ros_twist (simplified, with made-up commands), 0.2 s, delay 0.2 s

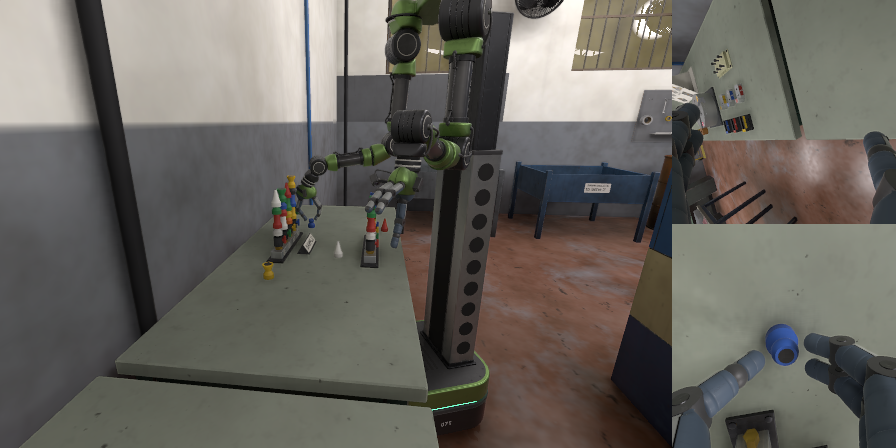R 462 -264 48, -13 4 -99, -94 31 14, 31, tips 0 -24 145, 12 24 146, -12 24 146. L 405 523 242, 52 49 -70, -51 -47 -72, 126, tips 0 75 145, 12 -74 147, -12 -74 147. Base. Camera 661 1187 462, -20 -93 -29, -98 21 0

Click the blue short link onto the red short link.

right_twist: {linear: {x: 0.000, y: 0.000, z: 0.000}, angular: {x: 0.00, y: 0.00, z: 0.00}}
right_gripper: {position: 0.018}
right_thumb: {thumb_x: 0.000, thumb_y: 0.015, thumb_z: 0.000}
right_index: {index_x: 0.000, index_y: -0.011, index_z: 0.000}
right_middle: {middle_x: 0.000, middle_y: -0.011, middle_z: 0.000}
left_twist: {linear: {x: 0.000, y: 0.000, z: 0.000}, angular: {x: 0.00, y: 0.00, z: 0.00}}
left_gripper: {position: 0.126}
left_thumb: {thumb_x: 0.000, thumb_y: 0.000, thumb_z: 0.000}
left_index: {index_x: 0.000, index_y: 0.000, index_z: 0.000}
left_middle: {middle_x: 0.000, middle_y: 0.000, middle_z: 0.000}
cmd_vel: {linear: {x: 0.000, y: 0.000}, angular: {z: 0.00}}
